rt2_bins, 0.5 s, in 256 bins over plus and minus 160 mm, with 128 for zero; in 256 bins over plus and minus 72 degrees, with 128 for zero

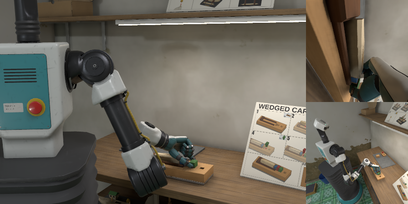R 282 -492 858, -36 -70 -62, 89 -46 0, 16, tips 16 25 124, 15 67 125, 6 45 63, -10 43 56, -22 42 51. Base. Camera -1010 -322 1374, 98 -2 -21, -2 -100 -2

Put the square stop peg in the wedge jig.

0 128 128 128 128 128 128 194 128 116 130 127 140 130 128 128 128 128 128 128 128 128 128 128 128 128
